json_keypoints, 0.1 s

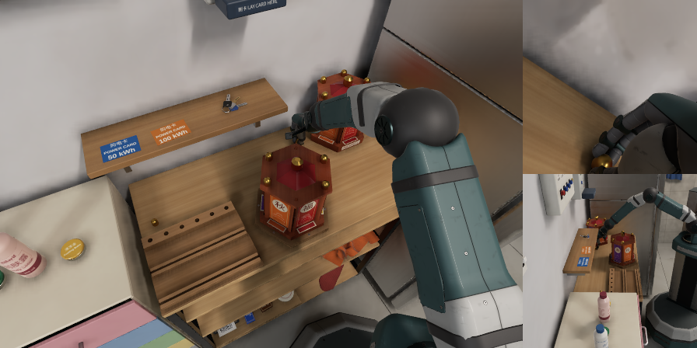R 345 -626 15, 0 0 -100, 39 -92 0, 9, tips 15 33 124, 24 56 125, 6 59 125. Base. Camera 317 54 730, 13 -58 -80, -98 -20 -1
{"arm": {"points": [344.3, -625.7, 135.3, 338.9, -612.6, 15.3, 350.4, -639.6, 15.4], "thumb": [14.8, 33.2, 123.9], "index": [24.3, 56.0, 125.2], "middle": [6.1, 59.1, 124.9]}, "base": [0.0, 0.0, 0.000]}

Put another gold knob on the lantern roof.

{"arm": {"points": [344.1, -625.0, 141.3, 340.6, -616.2, 21.3, 348.5, -634.6, 21.4], "thumb": [16.0, 44.2, 120.5], "index": [23.1, 51.2, 123.8], "middle": [5.8, 54.6, 123.1]}, "base": [0.1, 0.0, 0.000]}
